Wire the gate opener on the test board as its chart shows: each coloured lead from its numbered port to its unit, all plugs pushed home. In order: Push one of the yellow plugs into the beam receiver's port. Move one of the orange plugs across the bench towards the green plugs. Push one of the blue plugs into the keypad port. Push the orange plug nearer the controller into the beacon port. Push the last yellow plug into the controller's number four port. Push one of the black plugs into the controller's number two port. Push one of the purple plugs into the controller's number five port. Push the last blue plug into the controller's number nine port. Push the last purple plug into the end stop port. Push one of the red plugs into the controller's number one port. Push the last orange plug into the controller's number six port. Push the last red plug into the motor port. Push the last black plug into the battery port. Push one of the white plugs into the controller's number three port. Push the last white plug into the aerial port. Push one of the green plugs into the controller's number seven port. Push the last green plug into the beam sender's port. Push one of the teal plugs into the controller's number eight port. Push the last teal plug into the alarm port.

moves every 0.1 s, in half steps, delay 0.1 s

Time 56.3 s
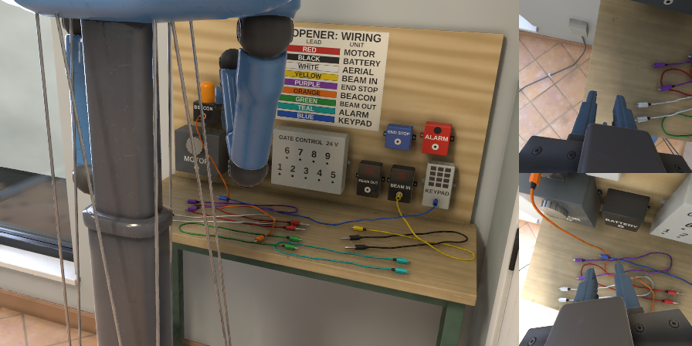C520 R486609646493589546599501514027e499612562 L405633648514592536594500465026e403616556

R597532460496466498500
R598532463496466498500
R598534463499466497500
R597534464502468496500
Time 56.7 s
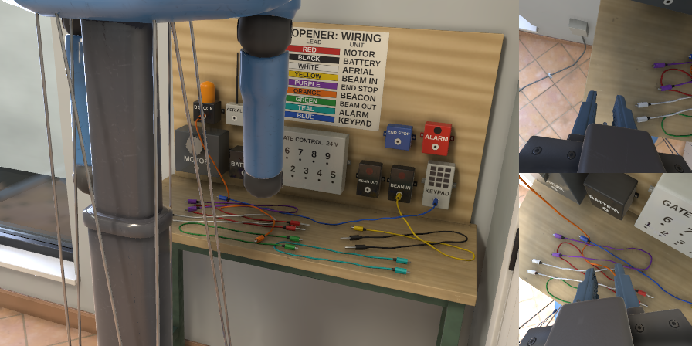C520 R508616637482589541592500540027e506615553 L405633648514592536594500465026e403616556

R597536464504468495500
R596536466504468495500
R596538466503470493500
R597542469504470491500
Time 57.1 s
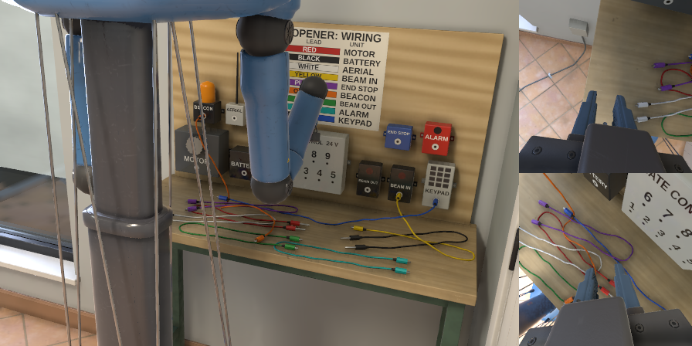C520 R529624630475589539580496560027e511615548 L405633648514592536594500465026e403616556

R599544470503470490500
R598546472503472490500
R595548472501472489500
R595552472496472489500
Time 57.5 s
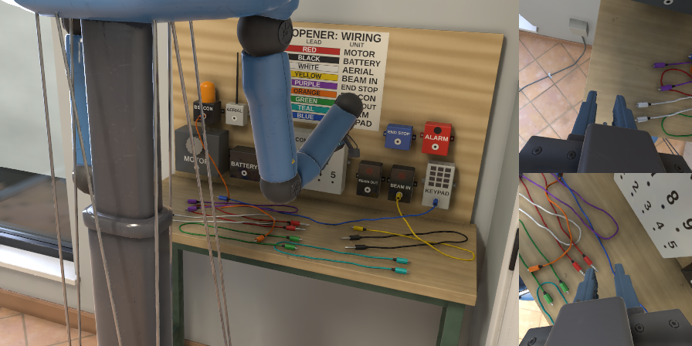C520 R550634623472589535564490577027e517615549 L405633648514592536594500465026e403616556

R593556473493470492500
R589560476489470495500
R583564480487470500500
R572566484484472506500
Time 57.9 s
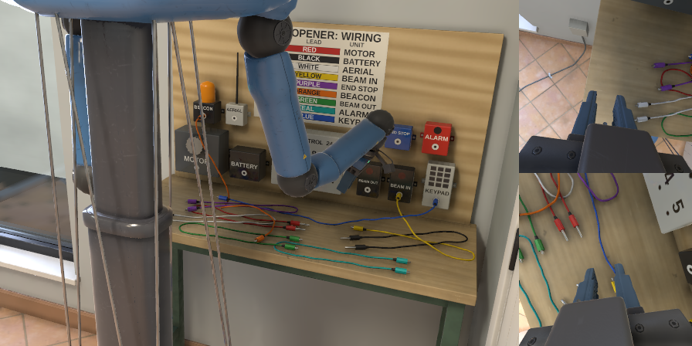C520 R570648617467592522544494590027e529611555 L405633648514592536594500465026e403616556

R556564489489476504500
R540560495496482500500
R523552498
R512542499497496496500
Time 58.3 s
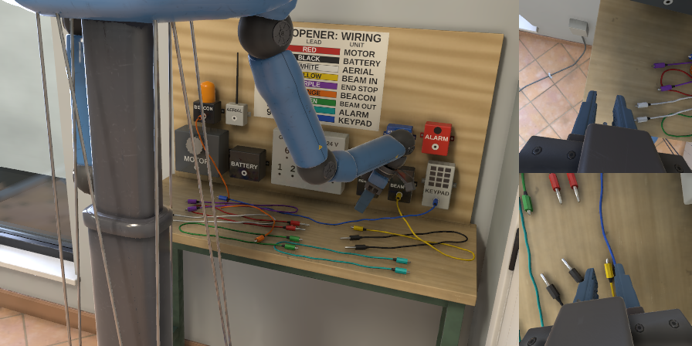C520 R579661615462591513532500595027e538606560 L405633648514592536594500465026e403616556

R504524500
hold
hold
hold
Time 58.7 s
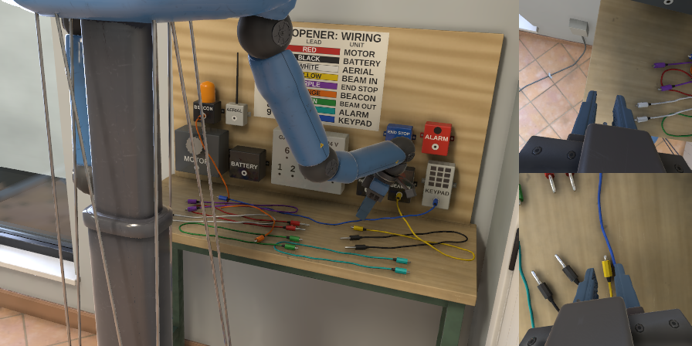C520 R580664615463592512531500595027e538605560 L405633648514592536594500465026e403616556

R500506500500502500495
R501512498
R501512498
R501512498
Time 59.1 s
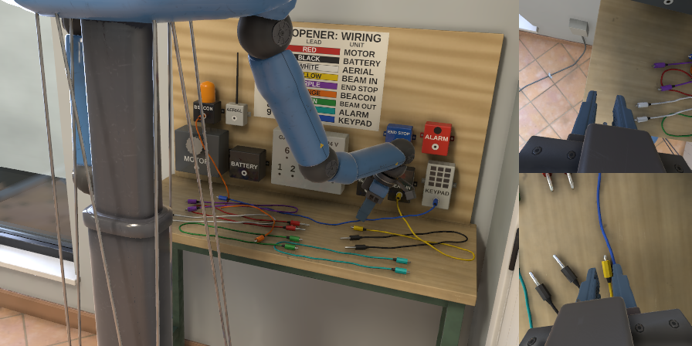C520 R580666615463592512532500595022e538605560 L405633648514592536594500465026e403616556

R501522498500502500500
R500532500
R500530500
R500524500
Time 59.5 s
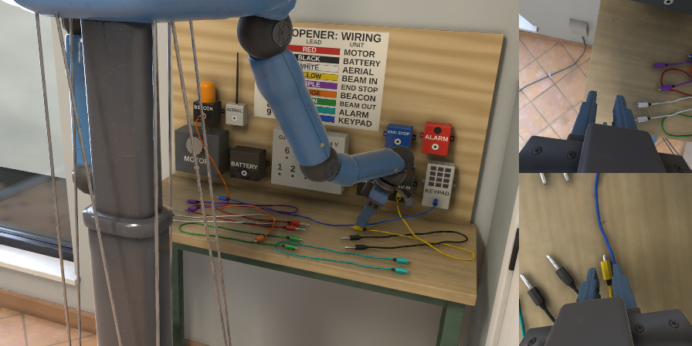C520 R580672615463592512532501595022e539605561 L405633648514592536594500465026e403616556

R500516500
R500510500
hold
hold
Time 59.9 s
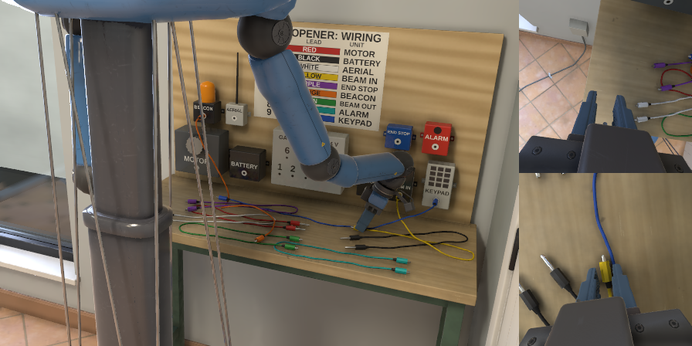C520 R580674615463592513532500595022e539605561 L405633648514592536594500465026e403616556

R500504500500500500478
hold
hold
hold
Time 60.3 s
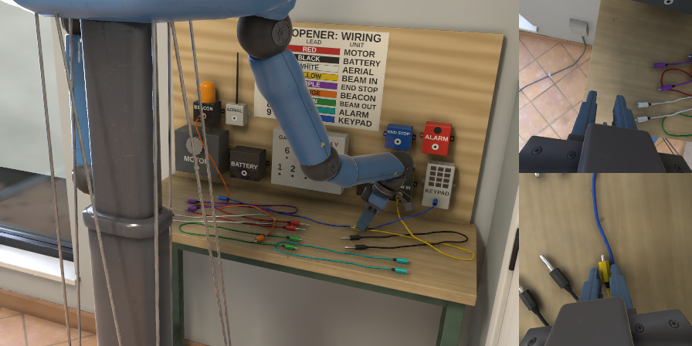C520 R580674615463592513532500595013e539605561 L405633648514592536594500465026e403616556

hold
hold
R496484498
R491462500500506500500
R483448507500522500500
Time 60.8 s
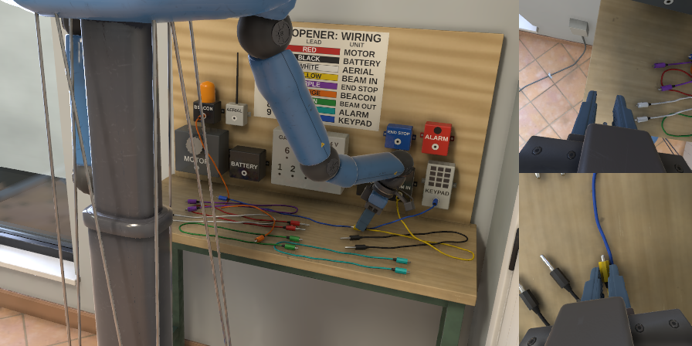C520 R580672615463592513533500594013e538606560 L405633648514592536594500465026e403616556

R474444512499540502500
R465446518501552503500
R458454522501558503500
R455462525502562501500
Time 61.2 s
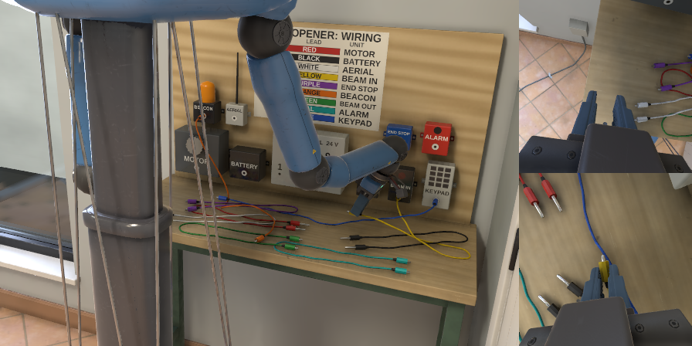C520 R574660618469592524561500579012e528611554 L405633648514592536594500465026e403616556

R455470525502562501500
R455476525501562503500
R455480525501562503500
R454484527500562500500
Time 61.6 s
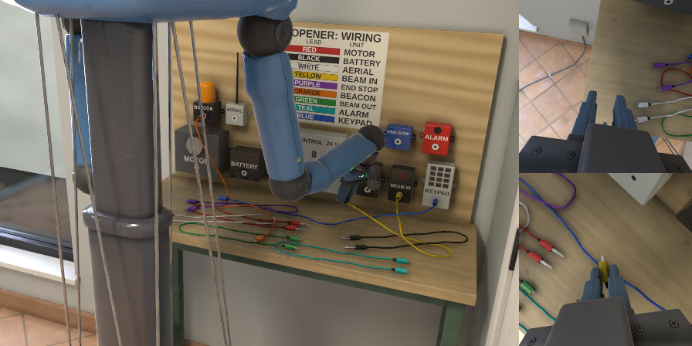C520 R564654624483592536591500542013e516615547 L405633648514592536594500465026e403616556

R456486528500562500500
R456486532502562501500
R456486537502560501500
R459488545502558501500
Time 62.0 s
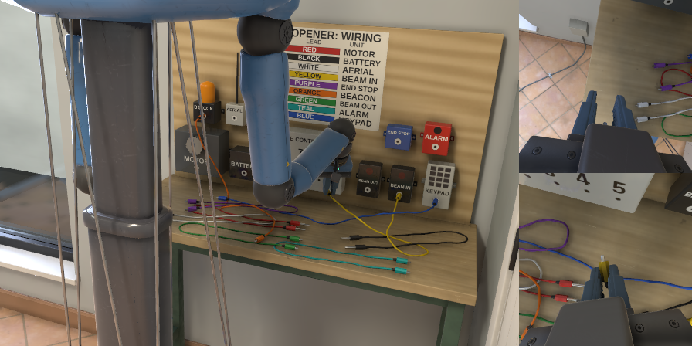C520 R554651631502592540600500497013e509616543 L405633648514592536594500465026e403616556

R465492550502552501500
R479500557500534500500
R494508559500518500500
R504514551
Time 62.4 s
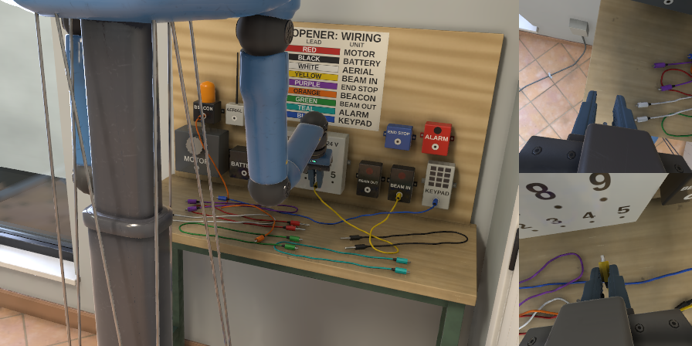C520 R548650642514592538594500465013e510615550 L405633648514592536594500465026e403616556

R509514537
R507508519
hold
hold
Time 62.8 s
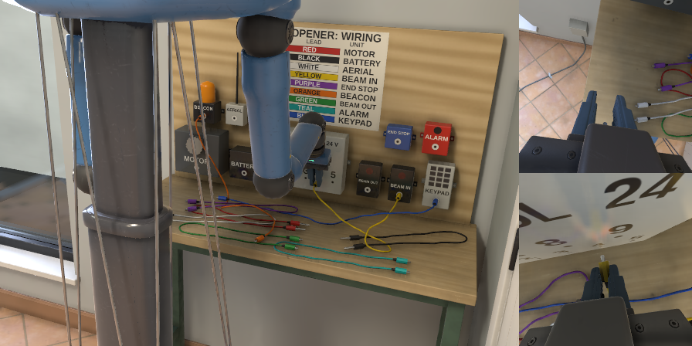C520 R550653649515591538593500464013e511614554 L405633648514592536594500465026e403616556

hold
hold
hold
hold
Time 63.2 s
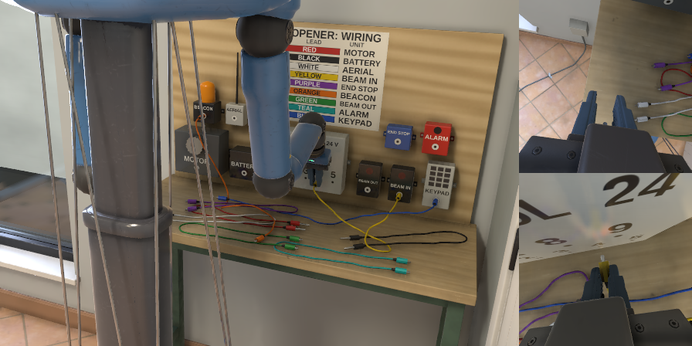C520 R549652649515591538593500464013e511614554 L405633648514592536594500465026e403616556

hold
hold
hold
R499498506
R501500512502500501500
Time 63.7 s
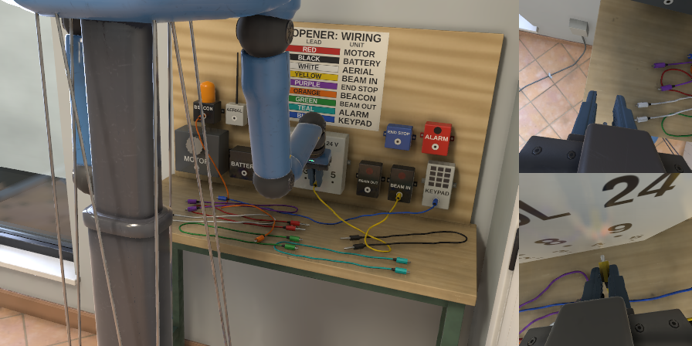C520 R549652649515591538593500464013e511614555 L405633648514592536594500465026e403616556

R505500513
R506500512
R504498511
R504498511
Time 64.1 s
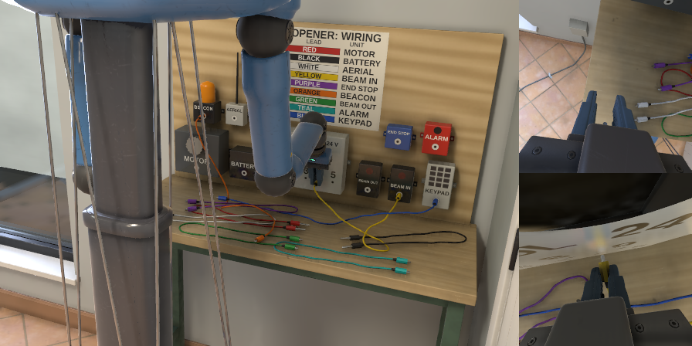C520 R550652652515591538593500464013e512613557 L405633648514592536594500465026e403616556

R503498512
R504498515
R507500519
R506500520
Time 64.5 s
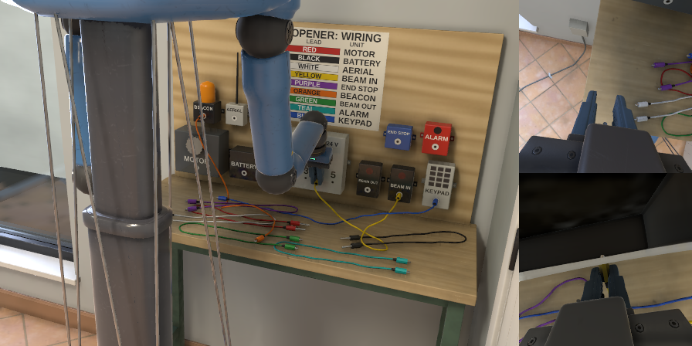C520 R551652653514592537593500464013e513613559 L405633647514592536594500465026e403616556

R508500521
R508500521
R505500518
hold
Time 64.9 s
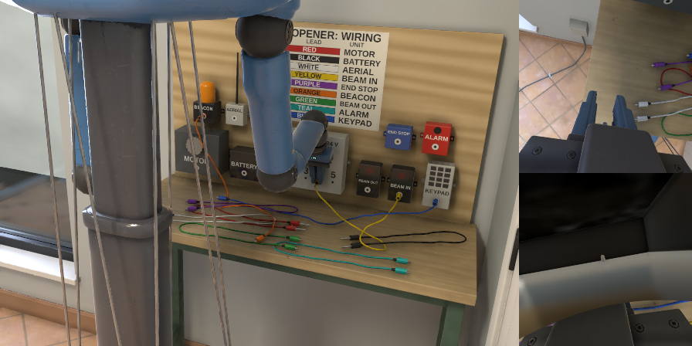C520 R551652654514592536593500463013e514612560 L405633647514592536594500465026e403616556

hold
hold
R504500511
R501500503
R498500499
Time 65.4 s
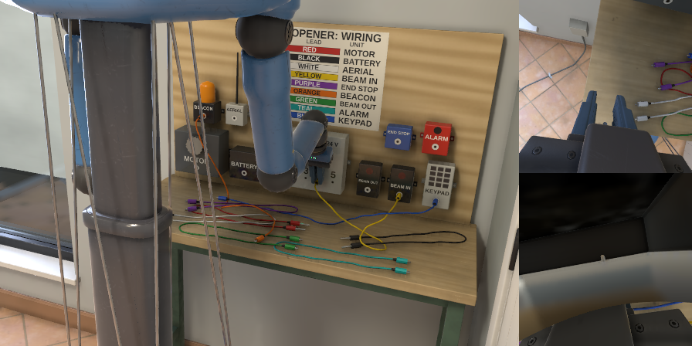C520 R551652654514592537593500464013e513613559 L405633647514592536594500465026e403616556

R497500496
hold
hold
R498498499
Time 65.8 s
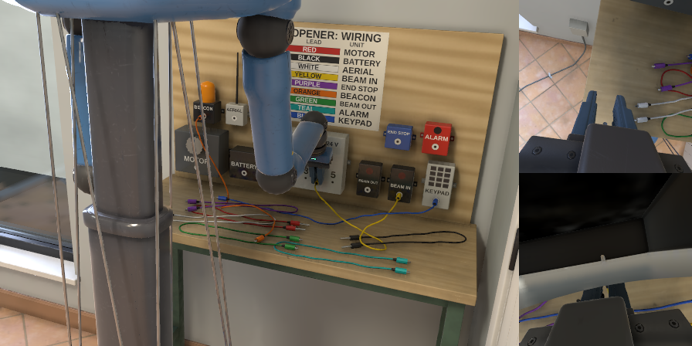C520 R551652654515591539593500464012e513613558 L405633648514592536594500465026e403616556

R499498502500500500511
hold
hold
hold
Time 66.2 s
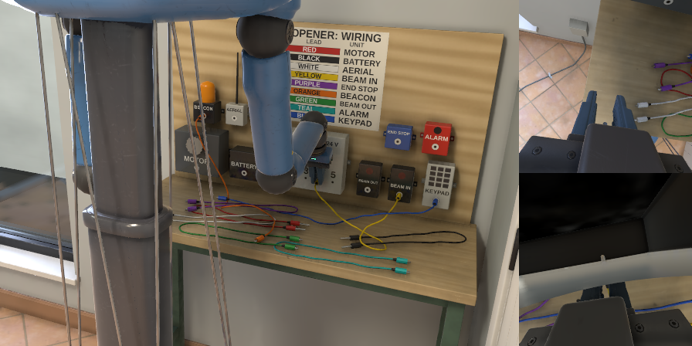C520 R551652654515591539593500463024e513613559 L405633648514592536594500465026e403616556

R499498497
R494484484
R487468467500498500500
R481456451497490501500
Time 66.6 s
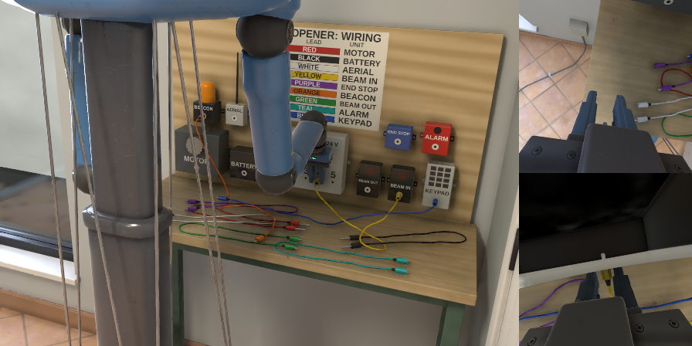C520 R550650652515591539593500464023e512614556 L405633648514592536594500465026e403616556

R478450439497480501503
R477456427498462499500
R480464422496446498500
R489474421496438500500
